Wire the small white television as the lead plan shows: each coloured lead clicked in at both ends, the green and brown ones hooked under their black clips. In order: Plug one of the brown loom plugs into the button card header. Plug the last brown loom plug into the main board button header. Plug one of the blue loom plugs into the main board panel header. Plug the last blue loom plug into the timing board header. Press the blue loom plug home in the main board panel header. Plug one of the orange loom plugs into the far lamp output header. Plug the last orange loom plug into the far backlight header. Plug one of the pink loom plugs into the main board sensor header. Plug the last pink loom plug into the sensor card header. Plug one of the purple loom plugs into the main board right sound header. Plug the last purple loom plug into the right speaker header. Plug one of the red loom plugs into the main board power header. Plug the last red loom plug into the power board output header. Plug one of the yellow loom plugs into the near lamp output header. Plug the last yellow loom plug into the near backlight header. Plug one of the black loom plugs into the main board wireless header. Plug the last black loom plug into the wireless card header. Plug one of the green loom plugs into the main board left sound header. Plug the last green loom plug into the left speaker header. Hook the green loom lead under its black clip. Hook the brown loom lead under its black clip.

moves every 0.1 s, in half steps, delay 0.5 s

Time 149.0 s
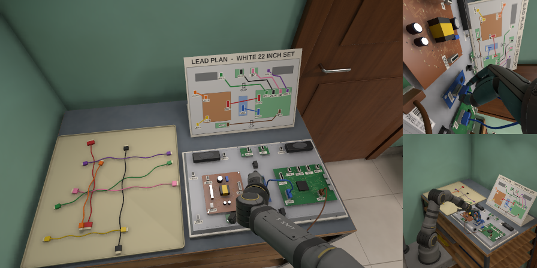C554 R545674320555583509489497599012t513522605i513556605m506538553e556588235

hold
hold
Ri504475490
hold
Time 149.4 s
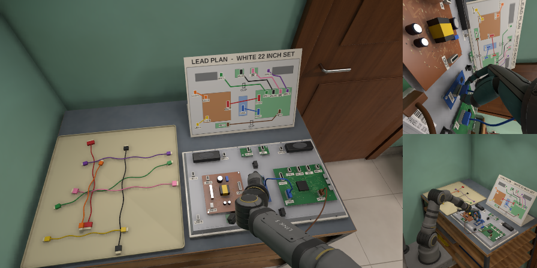C554 R545674320555583510491494599011t511523604i514556605m506538553e556589235

hold
R503508501i498474489
hold
Rt505525490
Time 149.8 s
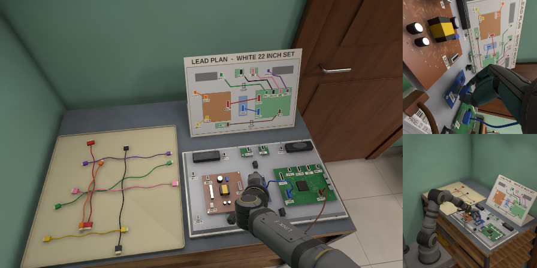C554 R545674320555583510491494599011t513523604i512556605m506538553e556589235

hold
hold
R508506502498500513500t507525490
R511506503498500520500
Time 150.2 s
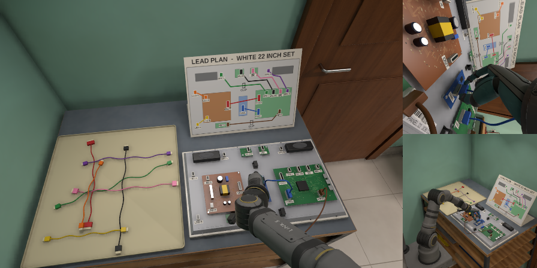C554 R546674320555583510491494599011t514523604i520556606m506538553e556589235

R512506500501502521500
R509510499
R504510500501502506500
hold
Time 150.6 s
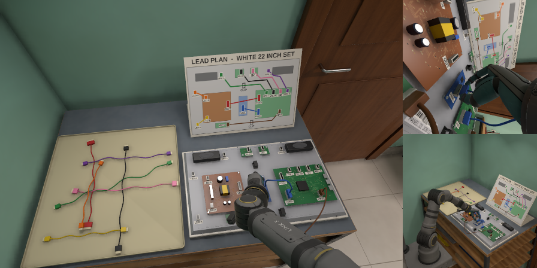C554 R545674320555583510491494599011t513523604i517556606m506538553e556588235

Rt507525490i501474489
hold
hold
Ri504476491
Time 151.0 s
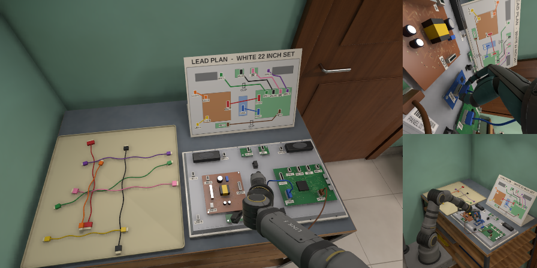C554 R546674320547588510493492599011t514523604i516556606m506538553e558587233

hold
hold
Rt499525491i494475489
Rt496512495i495491495
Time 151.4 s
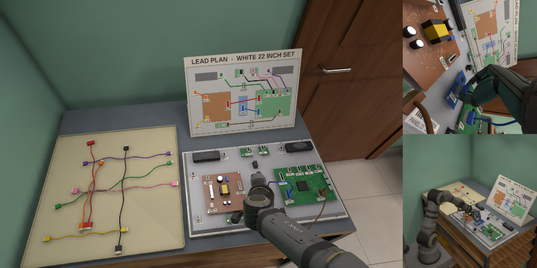C554 R546675320546588511493492599011t514523604i512556605m506538553e558587233

R503500501i496490495
Rt498494504i497508504m499499509
Rt499496504i499506504
Rt499497503i499503503
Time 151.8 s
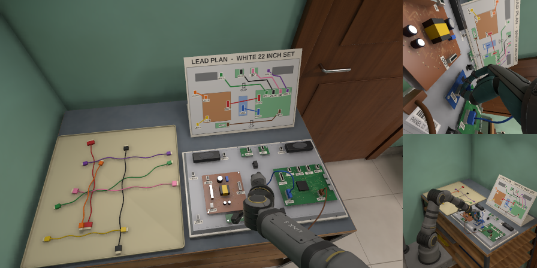C554 R546675319546588510493492599000t519535601i521542601m506538553e558587233

Rt500503501i500498501
Rt500505500i501495500
Rt500505500i501494499
Rt500505500i501494499
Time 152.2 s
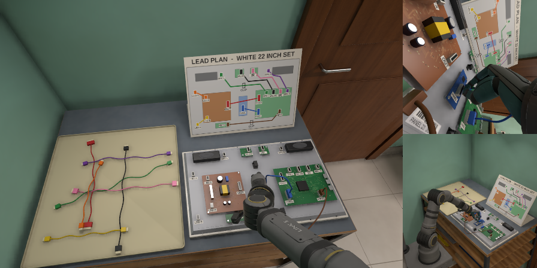C554 R546676320546588510493492599000t514535601i514544603m506537555e558587233

Rt500505500i501494499
Rt500506499
Rt501508497i501493497
R502502499503502501500t502522491i503479490m501500498
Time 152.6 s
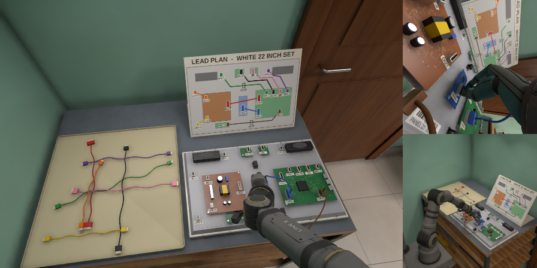C554 R546676320546588510493492599000t513534605i514546606m505536562e558587233

R502504499t504534483i506468481m501500497
R502508499506504501500t506539477i508464475
R502508499506504501500m500500497
R502506499506504501500i506476480m500500498
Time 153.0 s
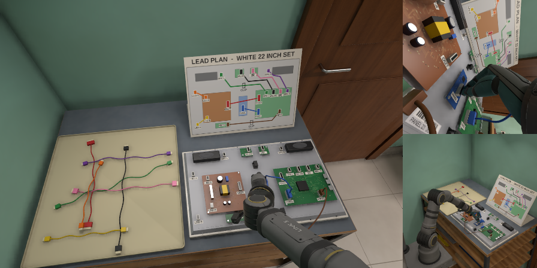C554 R546676320546588510493492599000t512535606i514544606m505536562e558587233

Rt511528482i504484487m500500498
Ri502491492m500500498
R501500502t510525484
Ri503488489m500499499
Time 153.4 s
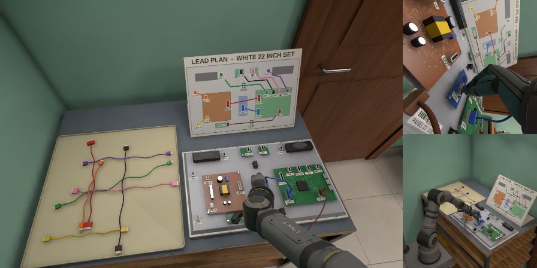C554 R546677319546588511494490599000t507546602i517528599m505538559e557588234

Ri503489490
Rm500498500
hold
hold
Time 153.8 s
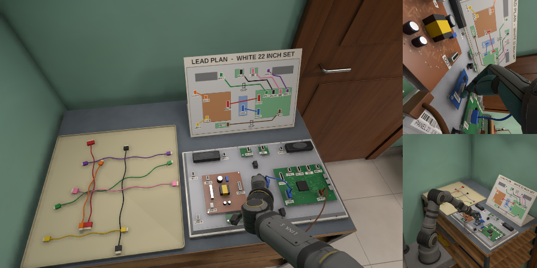C554 R546677319546588512496488599000t507551599i518522595m505542558e557588234

hold
hold
Rt508522485
hold
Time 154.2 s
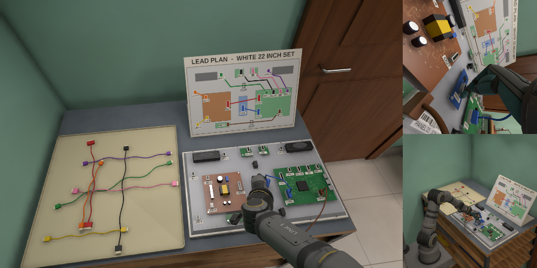C554 R546677319546588512496488599000t508552599i518521594m505543558e557588234

hold
hold
hold
hold
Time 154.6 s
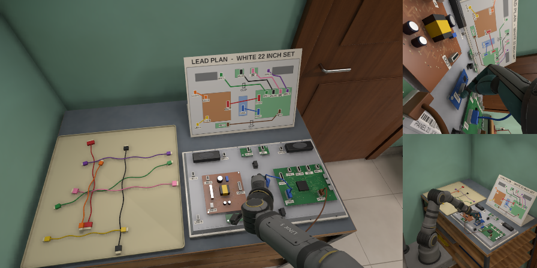C554 R546677319546588512496488599000t509553599i518521594m505543558e557588234

Ri502490491
hold
hold
hold
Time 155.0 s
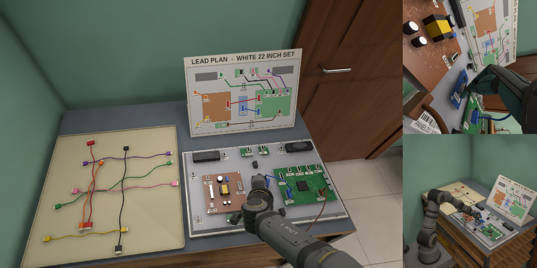C554 R546677319546588512496488599000t509553599i518521594m505544558e557588234

hold
hold
hold
hold
hold
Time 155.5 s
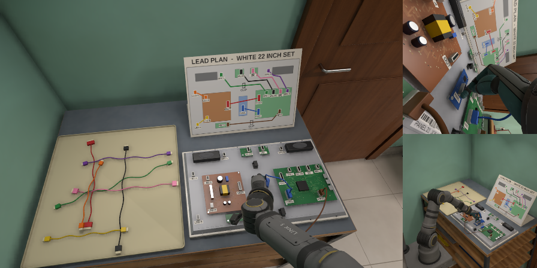C554 R546677319546588512496488599000t509553599i518521594m505544558e557588234

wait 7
Rt507517489i502494494m500498499
Rt505497500i498512506m500495502
Rt501474505i495534511m500494504
Rt503465506i495537511m500495503
hold
Rt504476503i497528505m500498501
Rt501488500m500499500
Rt502494500i499514501m500499500
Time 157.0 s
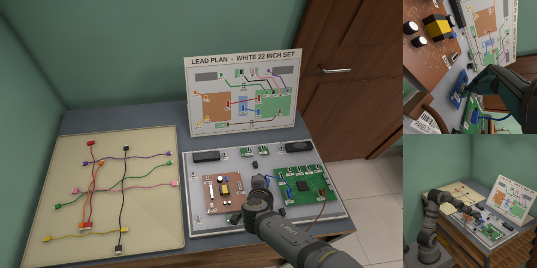C554 R546677319546588512496488599000t509551599i518523595m505542559e557588234

Rt502498500i499512501m500499501
Ri500501500
hold
Ri500497500
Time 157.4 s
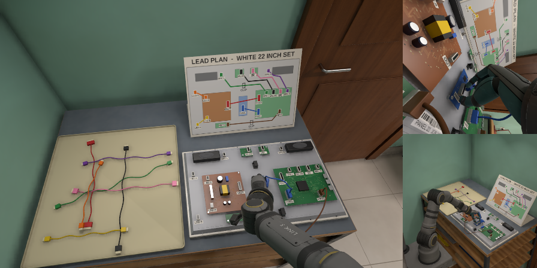C554 R546677319546588512496488599017t511517604i513557604m505537562e557588234

Ri500498500
hold
hold
R497494499
R492488498
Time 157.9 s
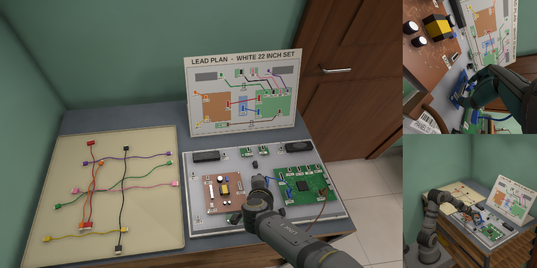C554 R546677319546588512496488599023t513515604i513565605m505536563e557588234

R487476498
R483466496
R482458497
R481452495
R480450494
R480452494
